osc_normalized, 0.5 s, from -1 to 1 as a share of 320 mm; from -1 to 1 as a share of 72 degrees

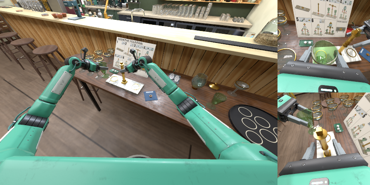R 753 129 169, 38 77 -52, 89 -45 -1, 58. L 766 287 182, 64 -57 -51, -66 -75 1, 69. Base. Camera 135 4 587, 67 1 -75, 1 -100 0

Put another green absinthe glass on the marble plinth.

[-0.131, -0.284, 0.113, -0.034, 0.018, -0.052, -0.89, 0.000, 0.000, 0.000, 0.000, 0.000, 0.000, -0.08, 0.000, 0.000, 0.000]
